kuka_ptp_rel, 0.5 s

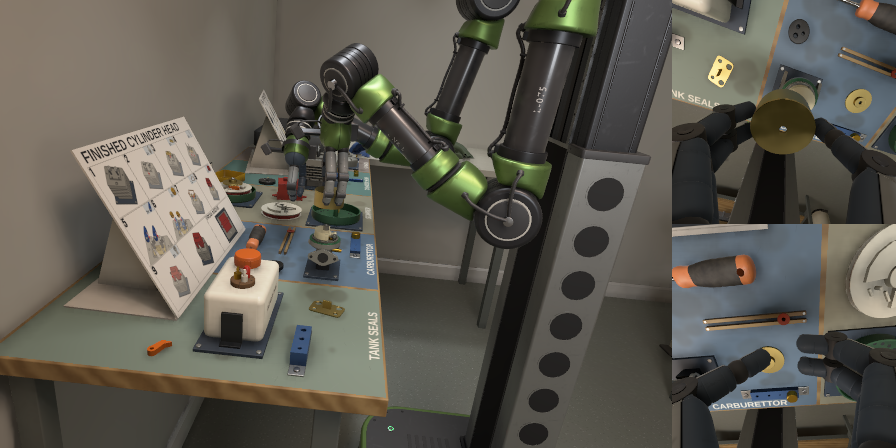R joints -6 5 108 41 -104 109, 478 -105 95, 0 0 -100, 2 -100 0, 22, tips 0 -20 130, 12 19 130, -12 19 131. L joints -12 -6 136 36 -106 134, 381 97 179, 0 2 -100, 25 -97 -2, 54, tips 0 36 145, 12 -35 147, -12 -35 147. Torso joints 697. Base. Camera 331 958 426, 3 -94 -34, -99 -7 9

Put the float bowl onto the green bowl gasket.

R: GRIP(22.6)
L: PTP_REL {A1 -2.25, A2 -1.27, A3 -1.16, A4 -0.97, A5 2.14, A6 -0.50}
L: GRIP(39.1)
